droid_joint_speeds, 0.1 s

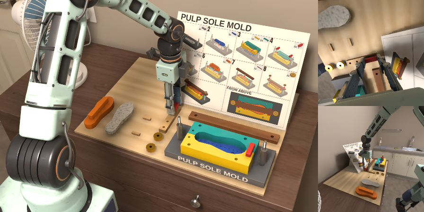R joints -9 40 -22 99 20 45 -111, 535 -64 55, 0 0 -100, 100 -2 0, 43. Torso joints 412. Base. Camera -317 -475 896, 65 36 -67, 42 -90 -8

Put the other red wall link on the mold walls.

[-0.02, -0.11, -0.03, -0.03, -0.06, 0.13, 0.05, 0.75, 0.000, 0.000, 0.000, 0.00]
